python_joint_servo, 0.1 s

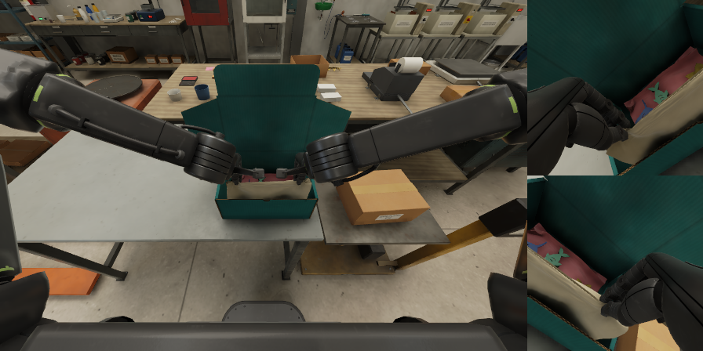R joints 123 36 -123 135 -120 68 -74, 434 -97 199, 0 0 -100, 100 0 0, 0, tips 13 32 105, 21 40 105, 5 40 105, -8 36 47, -18 35 43. L joints 124 30 -124 133 63 -67 110, 433 74 198, 0 0 -100, -100 -1 0, 0, tips 12 -33 104, 20 -41 105, 5 -42 105, -9 -36 47, -18 -35 42. Torso joints 761. Base. Head 0 50. Camera 131 0 577, 64 0 -77, 0 -100 0
right.servo_j([2.145, 0.637, -2.149, 2.360, -2.086, 1.192, -1.298])
right.gripper.move(0.000)
right.move_thumb(0.013, 0.032, 0.105)
right.move_index(0.021, 0.040, 0.105)
right.move_middle(0.005, 0.040, 0.105)
right.move_ring(-0.008, 0.036, 0.047)
right.move_little(-0.018, 0.035, 0.043)
left.servo_j([2.170, 0.524, -2.158, 2.328, 1.092, -1.176, 1.923])
left.gripper.move(0.000)
left.move_thumb(0.012, -0.033, 0.104)
left.move_index(0.020, -0.041, 0.105)
left.move_middle(0.005, -0.042, 0.105)
left.move_ring(-0.009, -0.036, 0.047)
left.move_little(-0.018, -0.035, 0.042)
torso.move(0.761)
base.move(0.000, 0.000, 0.000)
head.move(0.001, 0.871)

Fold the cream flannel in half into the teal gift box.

right.servo_j([2.101, 0.627, -2.170, 2.355, -2.146, 1.190, -1.269])
right.move_thumb(0.020, 0.074, 0.076)
right.move_index(0.011, 0.020, 0.093)
right.move_middle(0.002, 0.020, 0.091)
right.move_ring(-0.009, 0.035, 0.047)
right.move_little(-0.018, 0.034, 0.044)
left.servo_j([2.127, 0.515, -2.180, 2.324, 1.033, -1.176, 1.951])
left.move_thumb(0.019, -0.074, 0.076)
left.move_index(0.013, -0.021, 0.093)
left.move_middle(0.003, -0.022, 0.091)
left.move_little(-0.018, -0.034, 0.043)
head.move(0.003, 0.872)
